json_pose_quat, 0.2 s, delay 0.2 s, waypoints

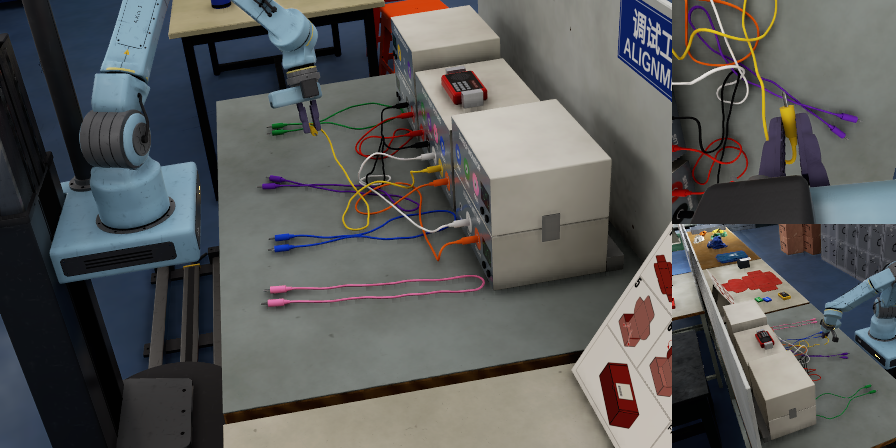R 459 30 144, 7 -39 -92, -98 -20 1, 11. Base. Camera 380 -1637 889, 5 86 -51, 99 -13 -11
{"arm": {"position": [0.459, 0.030, 0.144], "rotation": [0.132, 0.759, -0.619, 0.153], "gripper": 0.011}, "base": [0.000, 0.000, 0.000]}

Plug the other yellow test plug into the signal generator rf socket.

{"arm": {"position": [0.488, 0.130, 0.162], "rotation": [0.078, 0.901, -0.385, 0.184], "gripper": 0.000}}
